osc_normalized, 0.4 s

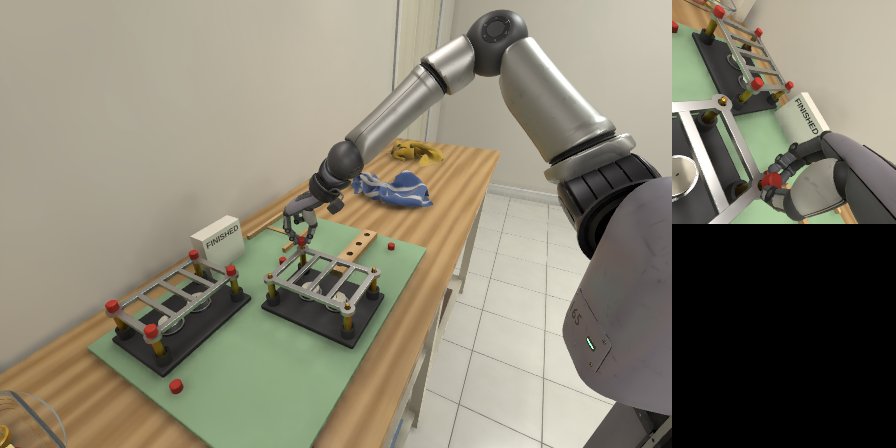R 553 -230 114, 0 0 -100, 100 3 0, 11, tips 13 27 104, 20 50 106, 6 50 105, -9 36 47. Base. Camera 329 312 497, 22 -83 -51, -97 -25 -2

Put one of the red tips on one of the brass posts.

[0.000, -0.003, -0.049, 0.000, 0.000, 0.000, 1.00, 0.000, 0.000, 0.000, 0.000, 0.000, 0.000, 0.000, 0.000, 0.000, 0.000, 0.000, 0.000, 0.000, 0.000, 0.000]
